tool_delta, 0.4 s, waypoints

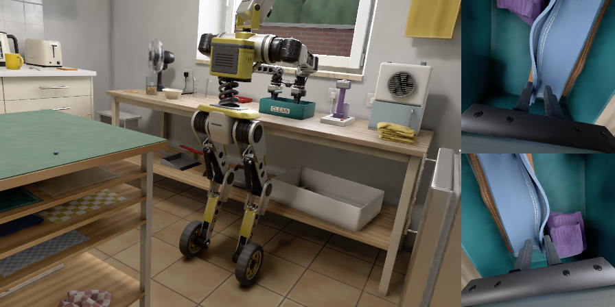R 423 289 2103, -1 100 -2, 54 2 84, 24. L 295 290 2185, -1 100 -2, -54 -2 -84, 24. Base. Camera 1121, 2 28 96, 100 -8 0

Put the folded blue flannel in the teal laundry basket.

R500504495494500500503 L499497495506500500503 B500500500
